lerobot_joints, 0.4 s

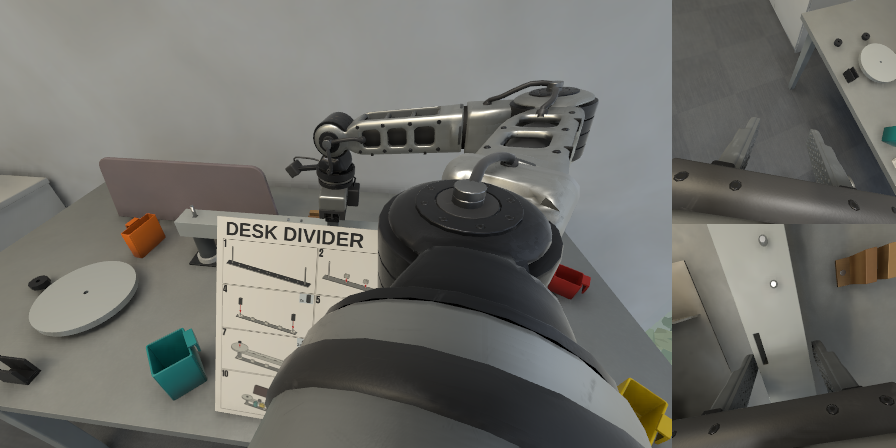R joints 85 111 -96 114 -92 80 -12, 245 -514 864, 0 0 -100, 26 -97 0, 64. L joints 151 68 -133 124 -84 61 33, 440 247 1066, 54 -20 -82, -34 -94 0, 55. Torso joints 365. Base. Head -68 38. Camera 72 -80 1250, 29 -73 -62, -93 -37 0
{"right_j1.pos": 84.9, "right_j2.pos": 111.3, "right_j3.pos": -95.6, "right_j4.pos": 113.7, "right_j5.pos": -92.4, "right_j6.pos": 79.7, "right_j7.pos": -12.3, "right_grip.pos": 58, "left_j1.pos": 150.5, "left_j2.pos": 67.7, "left_j3.pos": -133.0, "left_j4.pos": 124.3, "left_j5.pos": -83.8, "left_j6.pos": 61.0, "left_j7.pos": 33.4, "left_grip.pos": 50, "t1.pos": 364.5, "forward.pos": 0.0, "left.pos": 0.0, "turn_left.pos": 0.0, "pan.pos": -68.4, "tilt.pos": 38.1}

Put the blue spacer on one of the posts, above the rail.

{"right_j1.pos": 85.0, "right_j2.pos": 111.5, "right_j3.pos": -94.6, "right_j4.pos": 113.9, "right_j5.pos": -92.1, "right_j6.pos": 80.9, "right_j7.pos": -12.2, "right_grip.pos": 58, "left_j1.pos": 150.5, "left_j2.pos": 67.7, "left_j3.pos": -132.9, "left_j4.pos": 124.3, "left_j5.pos": -83.8, "left_j6.pos": 61.0, "left_j7.pos": 33.4, "left_grip.pos": 50, "t1.pos": 364.4, "forward.pos": 0.0, "left.pos": 0.0, "turn_left.pos": 0.0, "pan.pos": -68.2, "tilt.pos": 38.1}
